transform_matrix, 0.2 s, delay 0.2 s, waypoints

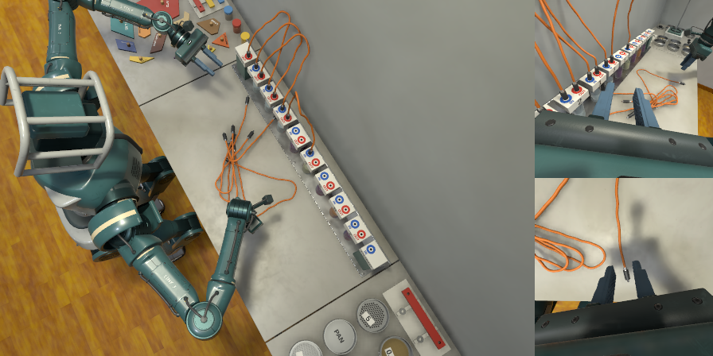R 364 -311 113, 14 2 -99, 25 -97 2, 28. L 486 153 259, 42 -85 -34, -91 -42 -8, 30. Base. Camera 249 -540 1429, 17 23 -96, 88 -48 4
right matrix: 0.959 0.247 0.142 0.364 0.247 -0.969 0.020 -0.311 0.143 0.015 -0.990 0.113; gripper: 0.028
left matrix: 0.074 -0.907 0.415 0.486 -0.337 -0.415 -0.845 0.153 0.939 -0.077 -0.336 0.259; gripper: 0.030
base: 0.000 0.000 0.000

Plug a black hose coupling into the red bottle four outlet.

right matrix: 0.959 0.282 0.042 0.322 0.282 -0.959 0.006 -0.320 0.042 0.006 -0.999 0.080
left matrix: 0.079 -0.973 0.218 0.449 -0.440 -0.230 -0.868 0.248 0.894 -0.027 -0.446 0.302
